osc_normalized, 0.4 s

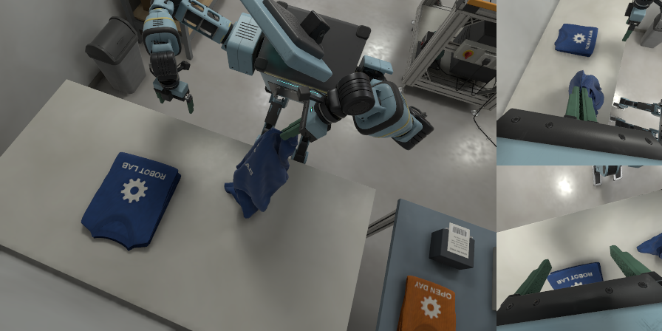R 406 -401 249, 0 0 -100, 0 100 0, 110. L 520 32 490, 24 -57 -79, -97 -13 -21, 3. Base. Camera 945 63 1159, -41 -12 -91, -37 93 4

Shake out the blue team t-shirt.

[0.000, 0.000, 0.000, 0.000, 0.000, 0.000, -1.00, 0.000, 0.014, 0.123, -0.107, 0.124, 0.248, 0.91, 0.000, 0.000, 0.000]
